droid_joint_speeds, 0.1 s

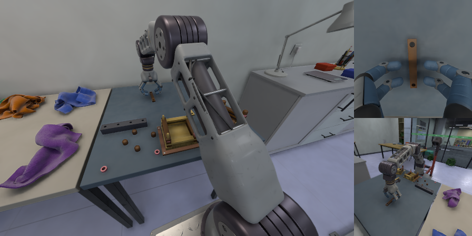R joints -6 47 59 0 75 -82, 1024 78 23, 0 0 -100, 4 100 0, 41, tips 18 -29 131, 18 28 131, -18 29 131, -18 -28 130. Torso joints 192. Base. Head -20 39. Camera 330 161 375, 73 -27 -63, -34 -94 0

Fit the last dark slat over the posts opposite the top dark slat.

[0.00, 0.03, 0.06, 0.00, -0.09, 0.00, 0.68, 0.000, 0.021, 0.006, 0.000, -0.020, 0.001, 0.000, -0.021, 0.000, 0.000, 0.014, 0.001, 0.000, 0.000, 0.000, 0.00, 0.00, 0.00]
